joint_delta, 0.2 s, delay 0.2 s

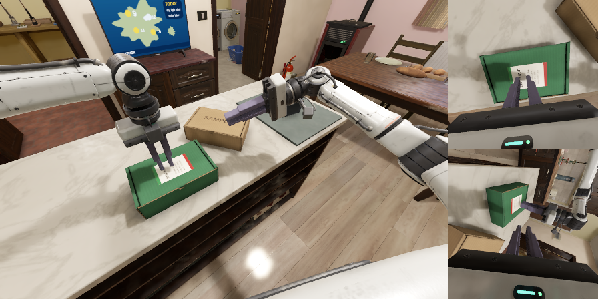R joints 60 50 -51 80 -48 71 12, 535 -135 1061, 5 93 -36, -12 36 92, 14. L joints 101 21 -101 87 101 -84 82, 491 76 967, 0 0 -100, 32 -95 0, 18. Torso joints 373. Base. Head -14 46. Camera 148 -20 1344, 68 -17 -72, -25 -97 0

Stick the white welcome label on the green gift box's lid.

R504500501493502507499500 L489432511426501492496500 B500500500 E501500
